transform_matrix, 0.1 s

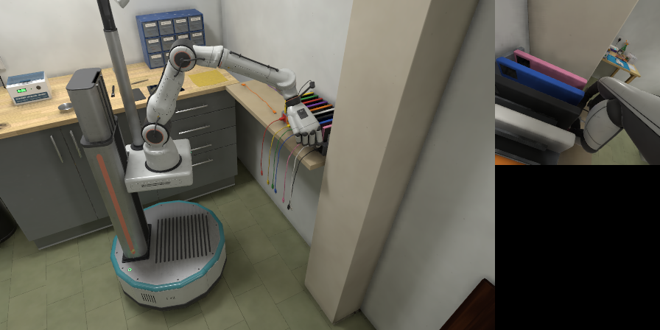R 709 -174 928, 21 6 -98, 20 -98 -2, 0, tips 27 51 155, 28 81 157, 9 64 89, -15 61 80, -31 59 72. Base. Camera 241 -1273 1728, 13 78 -61, 98 -18 -1
matrix: 0.956 0.201 0.212 0.709 0.192 -0.979 0.063 -0.174 0.220 -0.019 -0.975 0.928; gripper: 0.000; thumb: 0.027 0.051 0.155; index: 0.028 0.081 0.157; middle: 0.009 0.064 0.089; ring: -0.015 0.061 0.080; little: -0.031 0.059 0.072
base: 0.000 0.000 0.000

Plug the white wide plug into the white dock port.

matrix: 0.947 0.227 0.228 0.709 0.216 -0.974 0.072 -0.175 0.238 -0.019 -0.971 0.928; thumb: 0.031 0.073 0.143; index: 0.030 0.061 0.145; ring: -0.015 0.061 0.079
